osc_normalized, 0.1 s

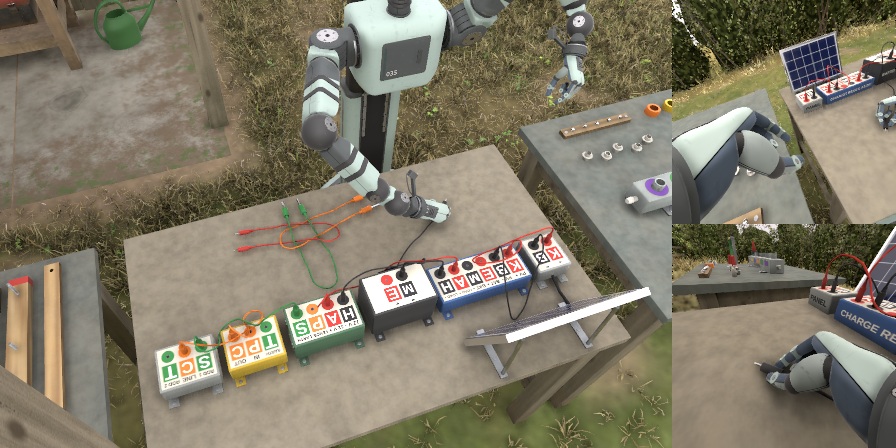R 453 22 11, -50 51 -70, 71 71 1, 2, tips 14 29 105, 13 51 107, 5 37 62, -8 34 55. L 346 374 254, 6 -54 -84, -99 -12 0, 14, tips 13 -21 104, 13 -58 105, 5 -37 62, -8 -34 56. Base. Camera 1259 -562 1238, -56 17 -81, 30 95 0

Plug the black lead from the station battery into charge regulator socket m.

[0.000, 0.000, 0.000, 0.000, 0.000, 0.000, 1.00, 0.005, 0.039, -0.013, 0.005, -0.040, -0.023, 0.000, -0.001, -0.010, 0.000, 0.001, -0.009, 0.000, 0.000, 0.000, 0.000, 0.000, 0.000, 0.65, 0.000, 0.000, 0.000, 0.000, 0.000, 0.000, 0.000, 0.000, 0.000, 0.000, 0.000, 0.000, 0.000, 0.000, 0.000]
